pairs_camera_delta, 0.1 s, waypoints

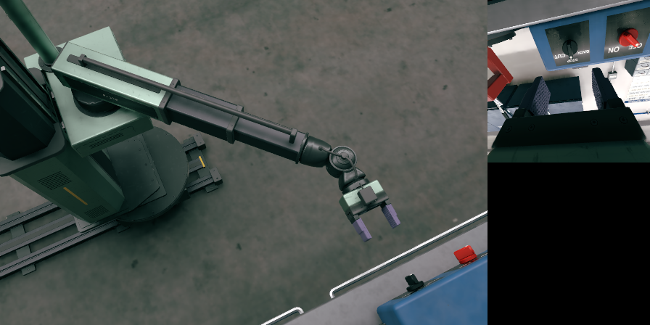R 317 154 1005, 42 85 -33, 91 -40 14, 66. Base. Camera 1968, -2 -35 -94

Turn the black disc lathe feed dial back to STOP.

position x=-2 y=-5 z=+2 rotation rx=+0.2 ry=+0.4 rz=+0.2 | base forward=+0 left=+0 turn_left=+0.0
